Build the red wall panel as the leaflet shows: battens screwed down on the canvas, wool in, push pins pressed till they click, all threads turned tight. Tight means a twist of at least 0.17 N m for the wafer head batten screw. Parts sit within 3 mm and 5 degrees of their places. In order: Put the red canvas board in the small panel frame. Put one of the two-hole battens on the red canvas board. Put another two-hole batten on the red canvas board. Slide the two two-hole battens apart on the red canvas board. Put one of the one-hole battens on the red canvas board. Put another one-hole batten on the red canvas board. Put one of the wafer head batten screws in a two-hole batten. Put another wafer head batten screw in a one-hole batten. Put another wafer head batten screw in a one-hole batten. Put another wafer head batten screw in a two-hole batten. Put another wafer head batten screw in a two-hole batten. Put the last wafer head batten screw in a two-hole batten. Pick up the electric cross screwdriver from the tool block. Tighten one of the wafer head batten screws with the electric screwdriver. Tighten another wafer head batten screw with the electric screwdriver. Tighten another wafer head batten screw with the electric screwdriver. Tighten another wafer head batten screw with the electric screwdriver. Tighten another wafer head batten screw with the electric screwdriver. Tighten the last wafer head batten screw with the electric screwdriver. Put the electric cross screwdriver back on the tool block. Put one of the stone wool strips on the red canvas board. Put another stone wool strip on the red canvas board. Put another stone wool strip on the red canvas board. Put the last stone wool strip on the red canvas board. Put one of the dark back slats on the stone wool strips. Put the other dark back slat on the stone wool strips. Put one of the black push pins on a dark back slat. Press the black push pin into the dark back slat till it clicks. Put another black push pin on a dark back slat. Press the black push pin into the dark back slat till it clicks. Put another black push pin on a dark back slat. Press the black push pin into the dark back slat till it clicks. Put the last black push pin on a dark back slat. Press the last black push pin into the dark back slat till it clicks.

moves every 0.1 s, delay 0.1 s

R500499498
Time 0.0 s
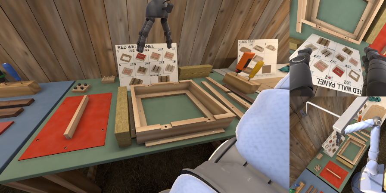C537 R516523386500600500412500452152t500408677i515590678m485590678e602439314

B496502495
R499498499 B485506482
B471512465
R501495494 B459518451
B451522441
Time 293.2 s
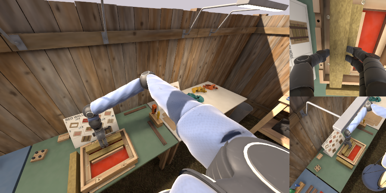C537 R415702354499600500549500413043t500467676i515532678m485532678e508573388

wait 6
R500499499
hold
hold
R499498499
hold
hold
hold
hold
hold
R499504500501500499500
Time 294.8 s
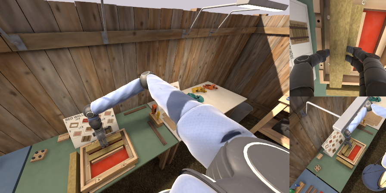C537 R415702354499600500549500413043t500467676i515532678m485532678e508573388

R499509501
R499512500
R500510499
R500509497
R500508497
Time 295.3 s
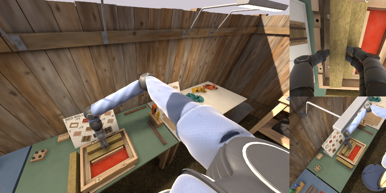C537 R414709355500600501549500413043t500467676i515532678m485532678e507577387

R500506497
R500504498
hold
hold
hold
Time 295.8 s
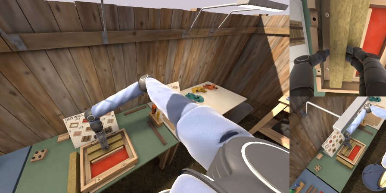C537 R415711355500600501549500413043t500467676i515532678m485532678e506579386

R500499499t500506499i500496499m500496499
Rt500499500i500499500m500499500
Rt500498500i500502500m500502500
Rt500498500i500503500m500503500
Rt500497500i500504500m500504500
Rt500495500i500506500m500506500
hold
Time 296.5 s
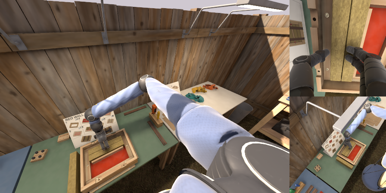C537 R415711355500600501549500413052t500462676i515536678m485536678e506579386

Rt500497500
hold
R500499498t500499500
hold
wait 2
R500490499
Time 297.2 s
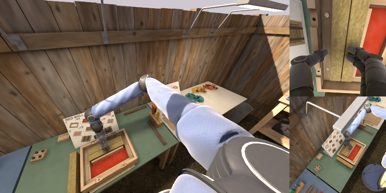C537 R415711354500600501549500413058t500459676i515539678m485539678e506579386

R498481498500499500500
R492478491500493499500
R484481482499485498500
R474485472499477497500
R467488467499471497500e453486482
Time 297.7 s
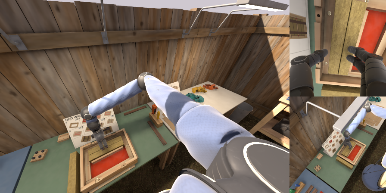C537 R410703350501600500561499421058t500459676i515539678m485539678e498572384

R464491463499467497500e446484477
R465491463500467497500e449486475
R466491463500467497500e449489472
R466491464499467497500e449488469
R465492464499467496500e452487466
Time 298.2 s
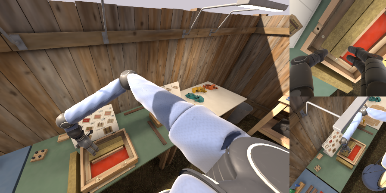C537 R393698331507600501595494469058t500459676i515539678m485539678e472564370

R465491463499468497500
R467492464499469497500
R468491467499470497500
R474493472500475498500
R479494476500480499500
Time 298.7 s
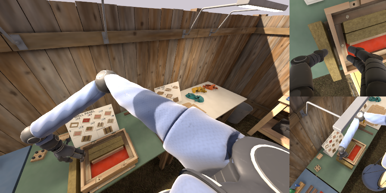C537 R376694314512599505596487526058t500459676i515539678m485539678e450558352

R485495482500484499500
R489496488500488499500
R493497492500493500500
R496498494499496500500
hold
